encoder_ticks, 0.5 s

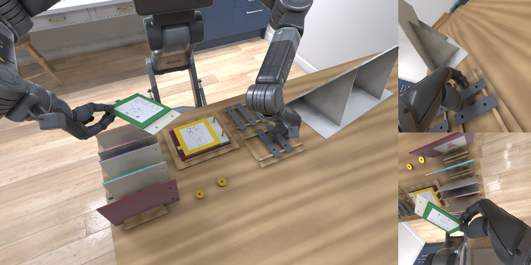R joints 80 46 -77 62 -69 105 -112, 467 -269 189, -62 70 -34, 23 -26 -94, 0, tips 15 40 124, 24 54 126, 7 54 125, -10 43 56, -22 42 51. L joints 74 13 -95 53 57 -102 139, 558 207 14, 0 2 -100, 10 -99 -2, 29, tips 15 -25 124, 24 -69 125, 6 -69 125, -10 -40 66, -21 -39 60. Torso joints 323. Base. Camera 870 -165 556, -59 18 -79, 30 96 0
2963,2573,1170,2753,1263,3241,772,0,15,40,124,24,54,126,7,54,125,-10,43,56,-22,42,51,2894,2196,962,2652,2696,888,3630,29,15,-25,124,24,-69,125,6,-69,125,-10,-40,66,-21,-39,60,323,0,0,2048

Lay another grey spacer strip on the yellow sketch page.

2963,2573,1170,2752,1263,3242,771,0,18,65,113,21,42,120,5,43,119,-11,42,56,-21,41,51,2890,2194,961,2647,2694,892,3629,24,15,-29,124,24,-67,125,6,-66,125,-9,-40,66,-21,-39,59,323,0,0,2048
